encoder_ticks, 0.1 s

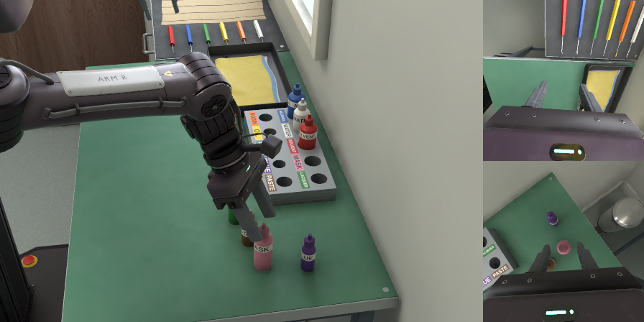R joints 48 70 -65 100 -59 -36 138, 508 -399 901, 37 -21 -91, -50 -87 0, 50. L joints 98 86 -115 128 -66 -17 38, 373 331 951, 21 -1 -98, 98 0 21, 60. Torso joints 802. Base. Camera 383 -1126 1610, 10 78 -62, 99 -13 -1
2589,2842,1308,3188,1373,1641,3613,50,3166,3029,736,3502,1295,1851,2482,60,802,0,0,2048

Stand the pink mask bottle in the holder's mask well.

2573,2832,1299,3168,1409,1637,3591,50,3166,3029,736,3502,1295,1851,2482,60,802,0,0,2048
